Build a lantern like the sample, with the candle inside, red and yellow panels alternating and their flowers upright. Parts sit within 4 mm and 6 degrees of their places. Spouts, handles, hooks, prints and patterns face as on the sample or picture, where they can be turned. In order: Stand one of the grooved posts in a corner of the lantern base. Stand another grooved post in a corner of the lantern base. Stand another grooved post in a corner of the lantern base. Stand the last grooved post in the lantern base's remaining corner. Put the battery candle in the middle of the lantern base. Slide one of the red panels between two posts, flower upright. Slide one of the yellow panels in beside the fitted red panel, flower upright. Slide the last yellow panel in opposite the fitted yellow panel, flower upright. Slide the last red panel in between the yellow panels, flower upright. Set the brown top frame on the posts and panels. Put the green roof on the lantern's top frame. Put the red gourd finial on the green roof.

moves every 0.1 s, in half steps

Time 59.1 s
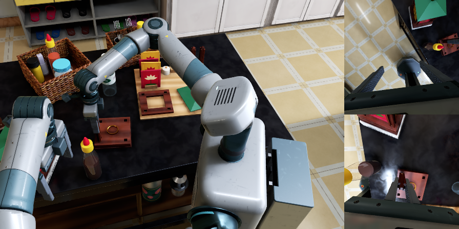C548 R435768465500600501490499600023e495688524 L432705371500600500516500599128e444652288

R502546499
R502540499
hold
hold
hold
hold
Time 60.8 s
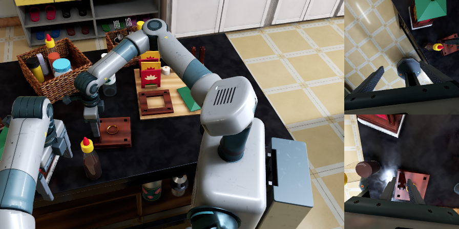C548 R435771465500600500490500600040e495690524 L431705371500600500516500599128e444652288

R502454499
R502418499
R507394501500500500504
R524392526e536454514
R546408558500498500500e564466531
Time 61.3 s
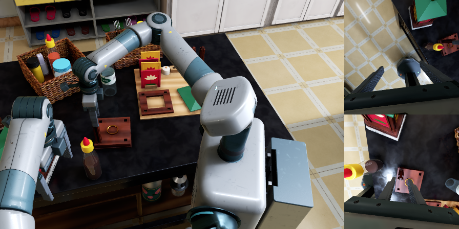C548 R436756466500600500490500600044e498683525 L431705371500600500516500599128e444652288

R567440588500496500500e592490549
R579468604e609510556
R585486612500496500500e617522555
R586492614e622528550
R588494613502496499500e620532542
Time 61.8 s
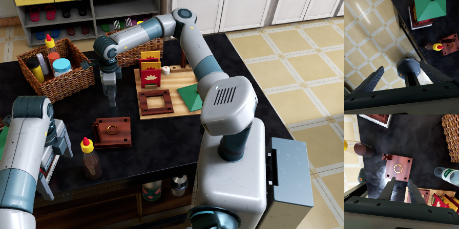C548 R453748490499600500487500599044e521684536 L431705371500600500516500599128e444652288

R588496613e621532535
R588496613502496499500
R588496613
R588496613501496497500
R586494614
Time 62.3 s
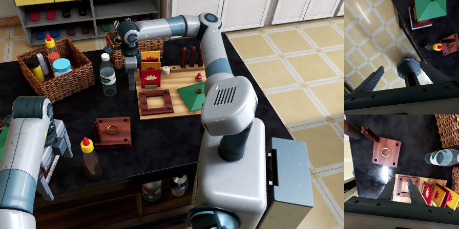C548 R470748514500600500485500599044e547692542 L431705371500600500516500599128e444652288

R586494614502496499500
R586494614
R588496613502496499500
R588496613
R588496613502496499500
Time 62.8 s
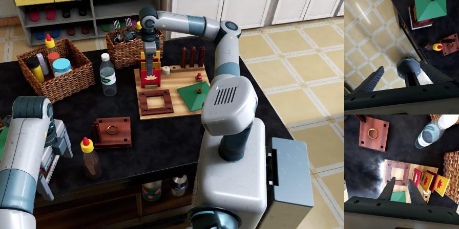C548 R486747536500600500483500598044e569700542 L431705371500600500516500599128e444652288

R586494614e566534486
R586494614502496499500
R586494614
R588496613502496499500
R588496613502496499500
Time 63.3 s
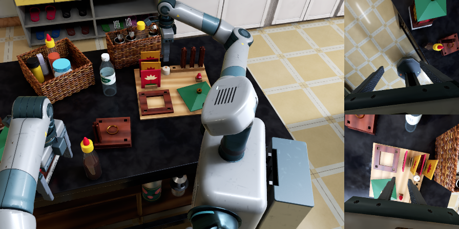C548 R503746560500600500480500598044e582706539 L431705371500600500516500599128e444652288

R588496613502496499500e531500492
R585496612e528482493
R583498613502498499500e523476493
R581504608502496499500
R569514593
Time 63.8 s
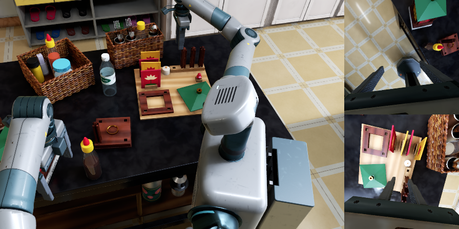C548 R523747586500600499477501597044e588705538 L431705371500600500516500599128e444652288

R556526575
R538530551
R523530529
R510520511
hold
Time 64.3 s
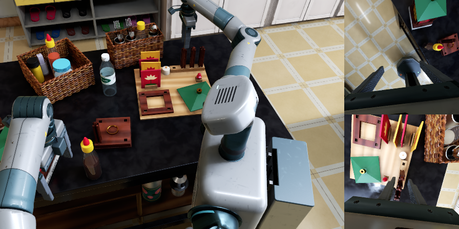C548 R529753595500600500477500597044e589704537 L431705371500600500516500599128e444652288

hold
hold
hold
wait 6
R501510497500498500500
R499526498
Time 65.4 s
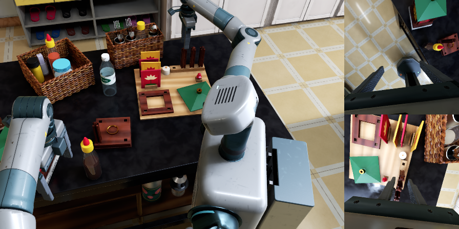C548 R529754595500600500476500597044e589704537 L431705371500600500516500599128e444652288

R501546497
R501558497
R501566497e504510498
R501566497
R501556497
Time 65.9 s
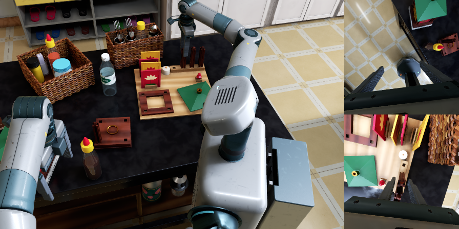C548 R528767595500600500476500597044e590705537 L431705371500600500516500599128e444652288

R501542497
R501524497
hold
hold
R503498496501500502460
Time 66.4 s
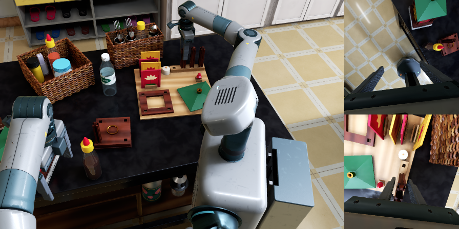C548 R528771595500600500476500597044e591705537 L431705371500600500516500599128e444652288

R503498496501500502460
R503496496500500500465
hold
hold
hold
R502478499
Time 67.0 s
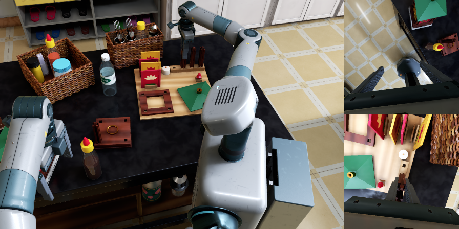C548 R528771595500600500476500597023e591705536 L431705371500600500516500599128e444652288

R500456496
R493428481
R484416461e496498502
R466428430500502500500e500500500
R453450403e502504499
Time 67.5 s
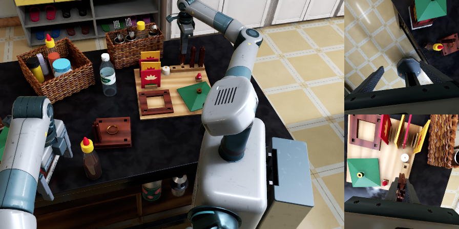C548 R527761591500600500476500597023e591705536 L431705371500600500516500599128e444652288

R444474383500504500500e504504498
R440488376500504500500e502502499
R438496372498504501500e495500503
R438498370498504501500e483498506
R436500371498504501500e471498509
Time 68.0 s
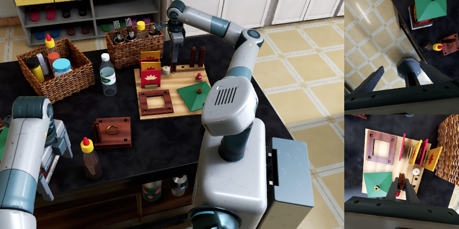C548 R513756566500600502479498598023e592705536 L431705371500600500516500599128e444652288

R435498369498504501500e464492513
R435498369498504501500e456490515
R437498368498504501500e448490516
R438498370496504502500
R438500370497504499500
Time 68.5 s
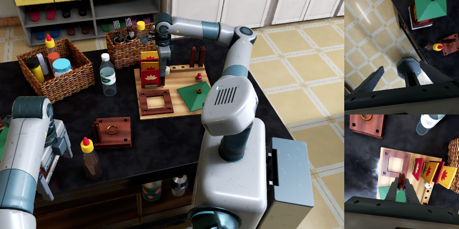C548 R500756540500600502482498598023e583704539 L431705371500600500516500599128e444652288

R438500370497504499500
R436498371498504501500
R436498371498504501500
R438498370498504501500
R438498370498504501500
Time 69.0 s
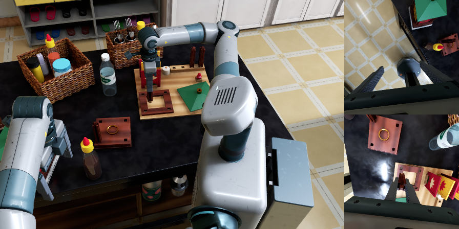C548 R487756516500600501484499599023e565700542 L431705371500600500516500599128e444652288

R436498371498506501500e374474501
R438498372
R438496372498504501500
R440496376498504501500
R442498379
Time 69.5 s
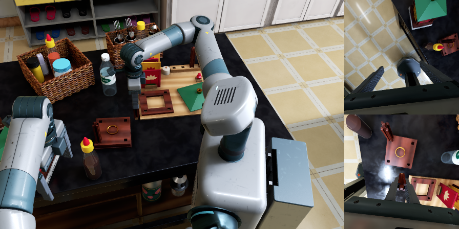C548 R473756487500600501488499599023e537694541 L431705371500600500516500599128e444652288

R449498394500504500500e377478470
R457498410
R469496431
R478498450498502501500
R490498469
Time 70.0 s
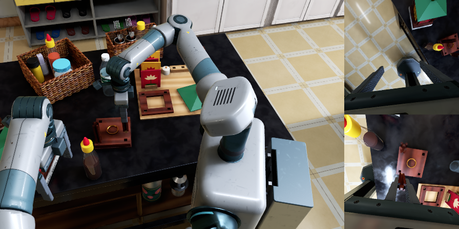C548 R464756470500600501490499599023e517691535 L431705371500600500516500599128e444652288

hold
hold
hold
hold
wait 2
R502516499
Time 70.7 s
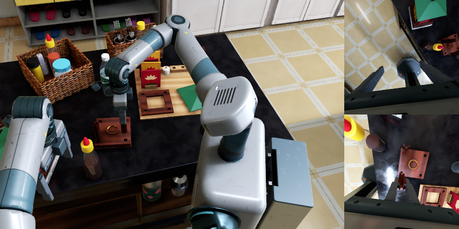C548 R463756468500600500490500600023e515691535 L431705371500600500516500599128e444652288

R502536499
R501550497
R501548497
R501540497
R501534497
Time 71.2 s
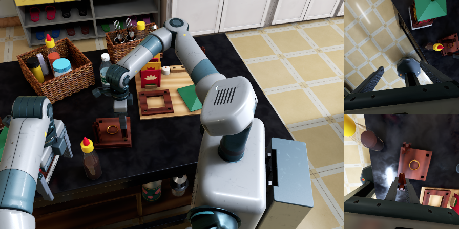C548 R463765468500600500490500600023e515695535 L431705371500600500516500599128e444652288

R501534497
R501538497
R502542499
R502546499e494514496
R502538499
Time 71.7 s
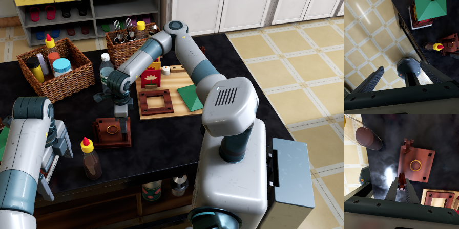C548 R463771468500600501490499600023e514698535 L432705371500600500516500599128e444652288

hold
R502522499
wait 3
R502512499
R502504499
R502500499
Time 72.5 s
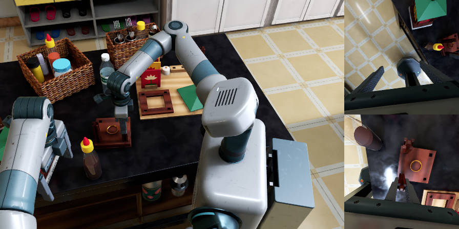C548 R463772468500600500490500600023e515698535 L431705371500600500516500599128e444652288

R502498499500500500517
hold
R504496498
hold
hold
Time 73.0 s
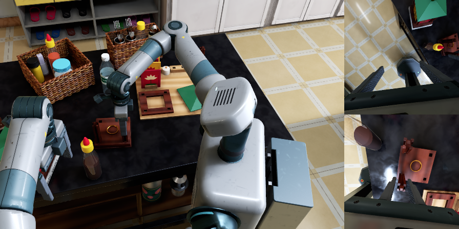C548 R463772468500600500490500600040e515697535 L431705371500600500516500599128e444652288

hold
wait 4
R504500498
hold
hold
R501478497
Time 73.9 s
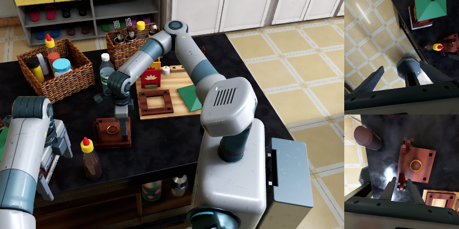C548 R463772468500600500490500600040e515698535 L431705371500600500516500599128e444652288

R501454497
R502416499
R506394504502500499504
R524392531
R543410561
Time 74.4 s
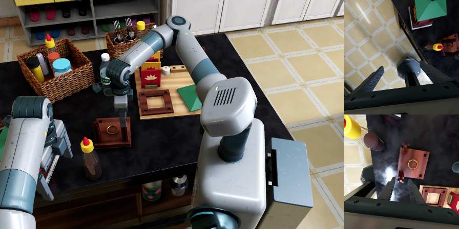C548 R463759469500600501490499600044e517692536 L431705371500600500516500599128e444652288

R561440595e614494534
R572466612e635512535
R578486620499502498500e645522530
R579494622
R578494620
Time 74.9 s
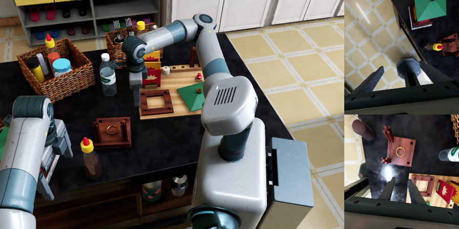C548 R477749492500600500491500600044e545694542 L432705371500600500516500599128e444652288

R576494621
R576494621
R579496622503502501500
R579496622
R579494622502502499500e600530481
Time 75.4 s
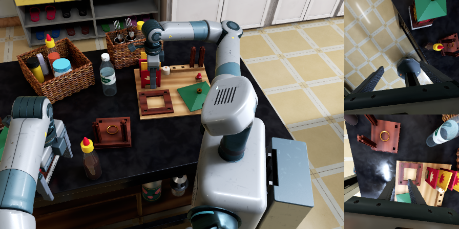C548 R493748518500600500492500600044e573700541 L431705371500600500516500599128e444652288

R579494622e588532480
R579494622502502499500
R576496621
R576496621e564494480
R576494621502502499500e559474480
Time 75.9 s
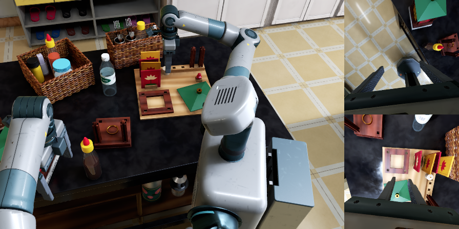C548 R508747544500600500492500600044e590705537 L431705371500600500516500599128e444652288

R579494622e555456480 Le499498503
R577492623e544458481
R577494623e531458485
R575492624e518466491
R575494624503502501500
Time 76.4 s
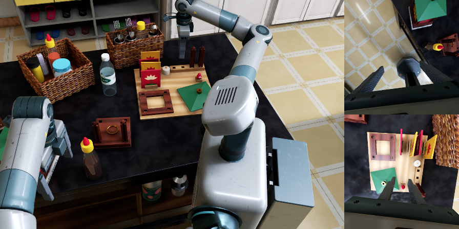C548 R523747567500600499493501600044e599697533 L431705371500600500516500599128e444652288

R574496622
R572504616
R562516601
R548526581
R532532553
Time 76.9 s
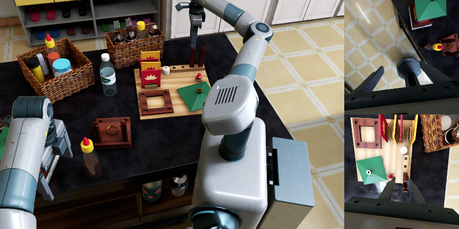C548 R538748591499600499494501600044e598695533 L431705371500600500516500599128e444652288

R517532532
R509522514
hold
hold
hold
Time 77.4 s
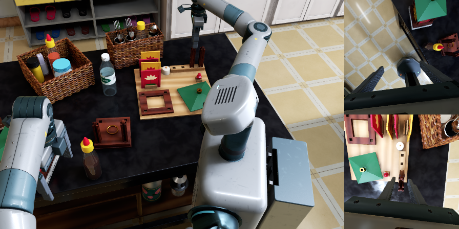C548 R541753597500600500494500600044e598695534 L431705371500600500516500599128e444652288

R501498497
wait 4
R501496497
hold
hold
R500510496e496508502
R500526496e498510501
R501544497e500510500
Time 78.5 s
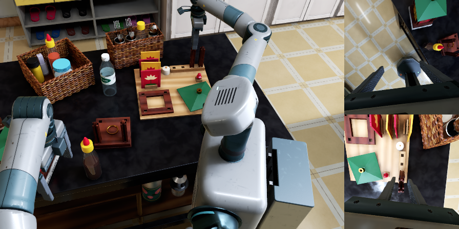C548 R540756597500600500494500600044e598696534 L431705371500600500516500599128e444652288

R501556497e500506500
R501564497e495508504
R503566496e498508501
R501554497500500500500e495508503
R503542496
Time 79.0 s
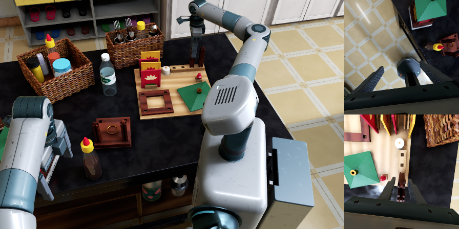C548 R540769597500600500494500600044e598697534 L431705371500600500516500599128e444652288

R501524497
hold
hold
R504498498500500500460
R504496498500500500460
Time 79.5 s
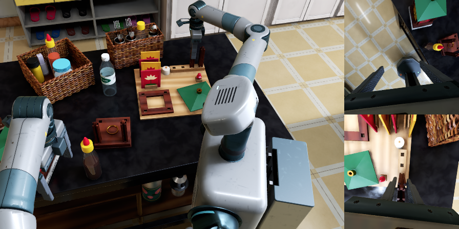C548 R540771597500600500494500600023e598698534 L431705371500600500516500599128e444652288

R503496496500500500465
R501496497
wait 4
R501478497
R499456494
R490432474
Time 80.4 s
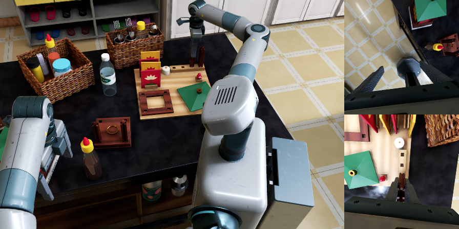C548 R540769597500600500494500600023e598697534 L431705371500600500516500599128e444652288

R477418451
R460422422e514496493
R448434401e511500495
R437450388500498500500e505502497
R429460385e493500503
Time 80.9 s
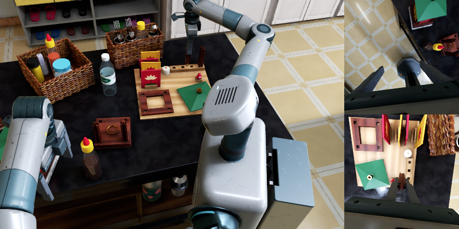C548 R533756584500600501494499600023e601696532 L431705371500600500516500599128e444652288

R423466386e480504510
R418470389
R409476390
R406480392498498501500
R401484397
